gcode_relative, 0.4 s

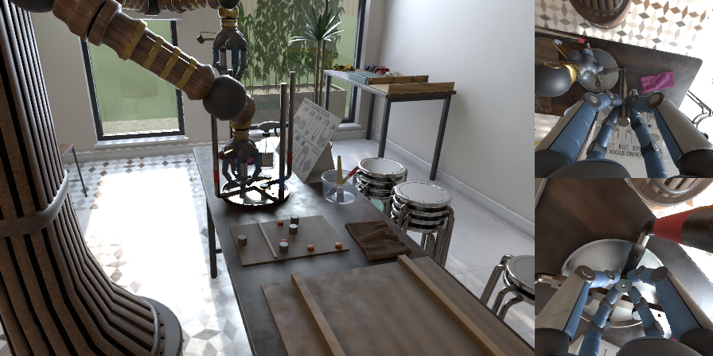R 572 139 67, 0 0 -100, 6 100 0, 26, tips 0 -23 178, 23 -1 178, 0 23 178, -23 0 177. L 571 314 423, 0 0 -100, -82 57 0, 14, tips 0 16 179, 17 0 179, 0 -18 180, -17 0 179. Base. Camera 301 -1199 685, 24 88 -40, 96 -26 1

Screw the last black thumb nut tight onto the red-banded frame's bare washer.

T1 G91 G1 X-0.7 Y0.2 Z0.1 A0.1 B-0.1 C23.3 S34.7
T1 M100 (thumb) 0.0 -7.1 0.8
T1 M100 (index) 8.5 -0.5 1.3
T1 M100 (middle) 0.3 7.9 1.0
T1 M100 (ring) -8.2 0.5 1.1
T2 G91 G1 X0.0 Y0.0 Z0.0 A0.0 B0.0 C0.0 S0.0
